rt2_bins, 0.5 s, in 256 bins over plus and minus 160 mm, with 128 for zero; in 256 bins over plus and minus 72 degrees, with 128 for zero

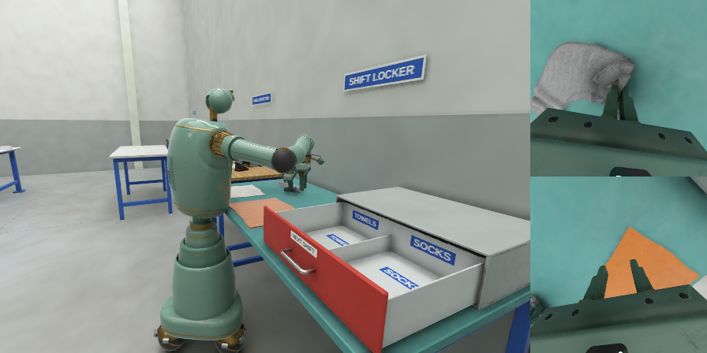R 430 -334 962, 0 0 -100, -73 -69 0, 40. L 591 43 847, 23 17 -96, -74 -61 -29, 6. Base. Camera -241 -1339 1265, 41 89 -21, 91 -42 1

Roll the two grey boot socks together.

0 128 128 128 128 128 128 161 144 146 154 88 149 141 252 128 128 128
